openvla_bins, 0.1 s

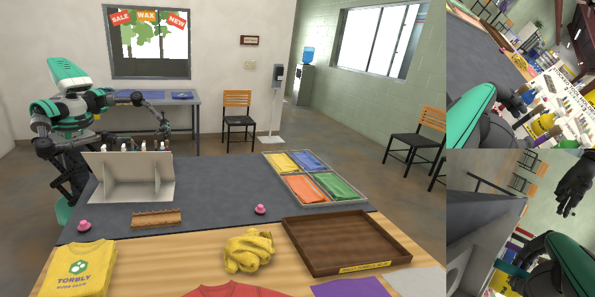R -567 23 1636, 60 58 -55, 77 -22 60, 11, tips 15 34 124, 23 61 125, 7 60 125, -10 42 56, -22 42 51. L -434 -98 1757, -44 44 -78, -90 -22 39, 35, tips 14 -22 124, 23 -72 125, 7 -73 125, -10 -40 67, -21 -39 60. Base. Camera 806, 4 -91 -41

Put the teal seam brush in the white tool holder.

128 129 129 128 128 128 0 128 128 128 128 128 128 128 128 128 128 128 128 128 128 128 128 128 128 128 128 128 94 128 128 128 128 128 128 128 128 128 128 128 128 128 128 128 128 128 128
